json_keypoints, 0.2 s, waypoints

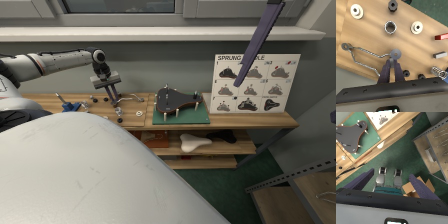R 372 10 353, 0 0 -100, 0 -100 0, 128. L 303 634 24, 0 0 -100, -97 24 0, 13. Base. Camera 130 53 468, 51 46 -73, 67 -75 0
{"right": {"points": [372.2, 10.0, 472.6, 372.2, 84.1, 352.6, 372.4, -63.9, 352.5]}, "left": {"points": [303.7, 633.4, 143.6, 287.2, 637.8, 23.7, 319.6, 629.7, 23.6]}, "base": [0.0, 0.0, 0.000]}

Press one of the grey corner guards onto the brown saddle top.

{"left": {"points": [303.5, 633.4, 147.6, 293.7, 636.2, 27.7, 313.1, 631.3, 27.6]}}
